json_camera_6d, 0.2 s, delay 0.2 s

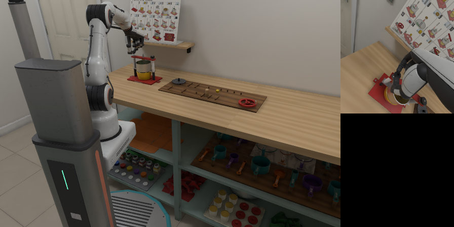R -250 -413 1741, 4 87 50, 36 -48 80, 10, tips 25 44 154, 25 87 156, 9 64 89, -14 61 79, -31 60 72. Base. Camera 1495, -3 -88 -48
{"arm": {"position": [-0.250, -0.413, 1.741], "rotation": [-0.933, -0.143, 0.331, 0.358, -0.480, 0.801], "gripper": 0.010, "thumb": [0.025, 0.044, 0.154], "index": [0.025, 0.087, 0.156], "middle": [0.009, 0.064, 0.089], "ring": [-0.014, 0.061, 0.079], "little": [-0.031, 0.060, 0.072]}, "base": [0.000, 0.000, 0.000]}

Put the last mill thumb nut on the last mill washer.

{"arm": {"position": [-0.248, -0.414, 1.743], "rotation": [-0.933, -0.144, 0.331, 0.358, -0.479, 0.801], "gripper": 0.000, "thumb": [0.025, 0.048, 0.153], "index": [0.026, 0.082, 0.155], "middle": [0.009, 0.064, 0.089], "ring": [-0.014, 0.062, 0.079], "little": [-0.031, 0.060, 0.072]}, "base": [0.000, 0.000, 0.000]}
